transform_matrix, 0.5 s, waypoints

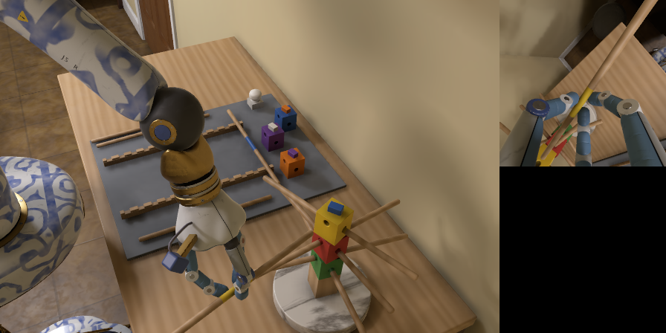R 402 -349 228, 13 -36 -93, -27 88 -38, 15, tips 0 -15 148, 14 9 147, -13 9 147. Base. Camera 272 -706 807, 29 67 -68, 92 -40 0
matrix: -0.953 -0.271 0.133 0.402 -0.301 0.885 -0.356 -0.349 -0.021 -0.379 -0.925 0.228; gripper: 0.015; thumb: 0.000 -0.015 0.148; index: 0.014 0.009 0.147; middle: -0.013 0.009 0.147
base: 0.000 0.000 0.000

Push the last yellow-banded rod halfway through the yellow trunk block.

matrix: -0.925 -0.349 0.152 0.414 -0.381 0.845 -0.377 -0.369 0.003 -0.406 -0.914 0.228; gripper: 0.012; thumb: 0.000 -0.012 0.147; index: 0.014 0.007 0.146; middle: -0.013 0.007 0.146
